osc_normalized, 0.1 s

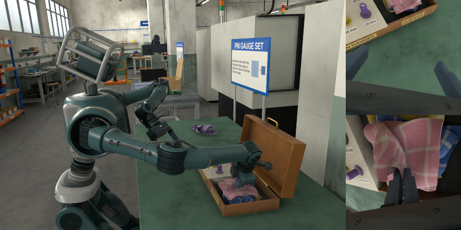R 577 -219 80, 0 50 -87, 2 -86 -50, 4. L 342 -47 188, 54 -41 -74, -63 -78 -2, 110. Base. Camera 210 -1147 634, 12 96 -26, 99 -14 -5

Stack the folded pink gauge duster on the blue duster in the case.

[0.001, 0.001, 0.002, 0.004, 0.004, 0.000, 0.28, 0.000, 0.000, 0.000, 0.000, 0.000, 0.000, -1.00, 0.000, 0.000, 0.000]
